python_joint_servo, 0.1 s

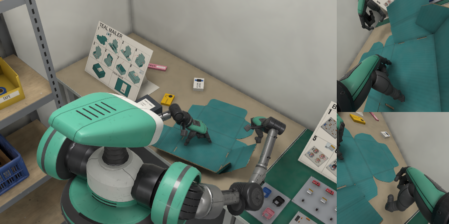R joints 52 33 -21 64 61 -66 -33, 660 -304 78, 7 5 -100, 84 53 9, 27, tips 16 18 106, 16 76 108, 6 43 74, -10 40 66, -21 39 60. L joints 52 8 -51 74 46 -63 -12, 556 -78 18, 1 0 -100, -55 83 0, 69, tips 15 11 124, 15 -104 124, 6 -43 75, -10 -40 67, -22 -39 59. Torso joints 252. Base. Camera -482 -426 1269, 64 31 -70, 44 -90 0
right.servo_j([0.905, 0.583, -0.365, 1.119, 1.068, -1.155, -0.571])
right.gripper.move(0.027)
right.move_thumb(0.016, 0.018, 0.106)
right.move_index(0.016, 0.076, 0.108)
right.move_middle(0.006, 0.043, 0.074)
right.move_ring(-0.010, 0.040, 0.066)
right.move_little(-0.021, 0.039, 0.060)
left.servo_j([0.915, 0.135, -0.890, 1.287, 0.801, -1.102, -0.215])
left.gripper.move(0.069)
left.move_thumb(0.015, 0.011, 0.124)
left.move_index(0.015, -0.104, 0.124)
left.move_middle(0.006, -0.043, 0.075)
left.move_ring(-0.010, -0.040, 0.067)
left.move_little(-0.022, -0.039, 0.059)
torso.move(0.252)
base.move(0.000, 0.000, 0.000)

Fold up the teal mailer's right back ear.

right.servo_j([0.862, 0.553, -0.365, 1.043, 1.073, -1.068, -0.647])
right.move_index(0.016, 0.076, 0.107)
right.move_ring(-0.010, 0.041, 0.066)
right.move_little(-0.020, 0.039, 0.060)
left.servo_j([0.902, 0.134, -0.894, 1.268, 0.797, -1.076, -0.229])
left.move_middle(0.006, -0.043, 0.074)
left.move_ring(-0.010, -0.040, 0.066)
left.move_little(-0.021, -0.039, 0.060)
